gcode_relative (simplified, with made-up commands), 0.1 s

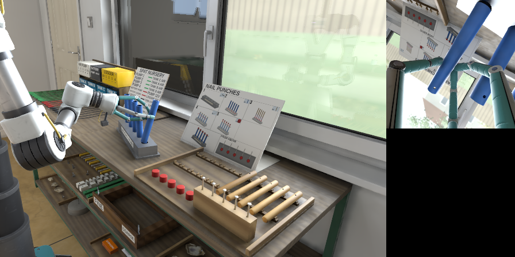R 555 -38 165, 90 -26 -35, 27 96 -4, 17, tips 0 -22 199, 4 10 195, -4 10 195. Base. Camera 27 -999 509, 58 74 -34, 80 -60 4

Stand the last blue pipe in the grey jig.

G91 G1 X1.4 Y-0.2 Z0.2 A0.0 B0.0 C0.0 S1.7
